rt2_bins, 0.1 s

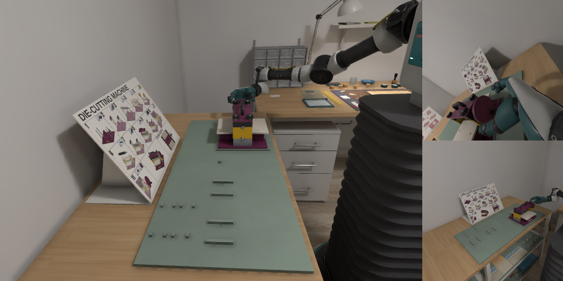R 529 -391 114, 1 99 -12, 100 -1 0, 83, tips 15 -2 124, 23 96 126, 7 96 125, -10 40 66, -21 39 60. Base. Camera 573 727 455, 9 -89 -44, -100 -8 -4

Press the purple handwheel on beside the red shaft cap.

0 124 119 137 128 128 128 36 128 128 128 128 128 128 128 128 128 128 128 128 128 128 128 128 128 128
